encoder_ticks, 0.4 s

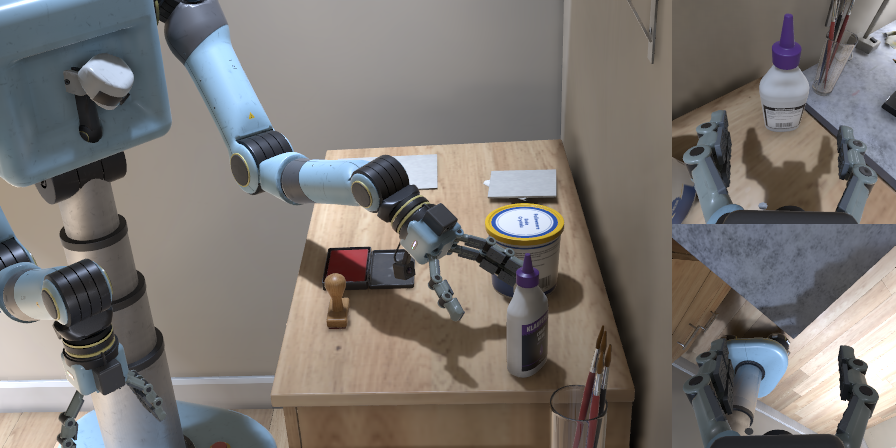R joints 30 0 87 0 -115 0, 513 -241 -21, -2 0 -100, 0 -100 0, 104. L joints 39 -4 71 -9 -46 7, 770 223 87, 87 5 -49, 7 -100 1, 104. Torso joints 415. Camera 1514 -591 807, -70 53 -47, 64 76 -9
2388,2047,3042,2044,735,2047,104,2490,2006,2853,1945,1520,2126,104,415

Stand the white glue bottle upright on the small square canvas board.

2388,2046,3042,2044,736,2047,104,2628,2019,2565,1938,1665,2154,104,415
